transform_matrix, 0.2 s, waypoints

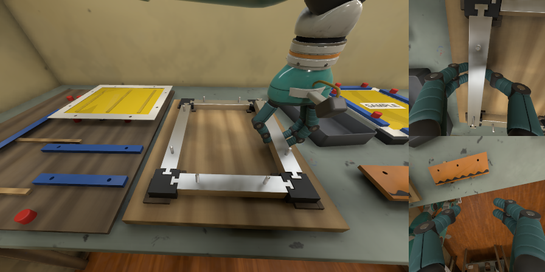R 332 -431 200, 0 0 -100, 1 -100 0, 59, tips 0 -39 146, 12 38 147, -12 38 147. L 437 -94 49, 4 -6 -100, -16 98 -6, 23, tips 0 21 144, 12 -20 146, -12 -20 146. Base. Head 12 41. Camera 190 17 247, 74 15 -66, 20 -98 0
right matrix: 1.000 0.006 -0.005 0.332 0.006 -1.000 0.001 -0.431 -0.005 -0.001 -1.000 0.200; gripper: 0.059; thumb: 0.000 -0.039 0.146; index: 0.012 0.038 0.147; middle: -0.012 0.038 0.147
left matrix: -0.986 -0.165 0.037 0.437 -0.167 0.984 -0.056 -0.094 -0.027 -0.062 -0.998 0.049; gripper: 0.023; thumb: 0.000 0.021 0.144; index: 0.012 -0.020 0.146; middle: -0.012 -0.020 0.146
base: 0.000 0.000 0.000
head: 0.201 0.722

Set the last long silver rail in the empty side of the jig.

right matrix: 1.000 0.006 -0.005 0.333 0.006 -1.000 0.001 -0.432 -0.005 -0.002 -1.000 0.200; gripper: 0.060; thumb: 0.000 -0.040 0.146
left matrix: -0.985 -0.167 0.034 0.437 -0.169 0.984 -0.053 -0.094 -0.025 -0.059 -0.998 0.050; gripper: 0.009; thumb: 0.000 -0.005 0.131; index: 0.012 0.002 0.138; middle: -0.012 0.002 0.137
head: 0.201 0.721
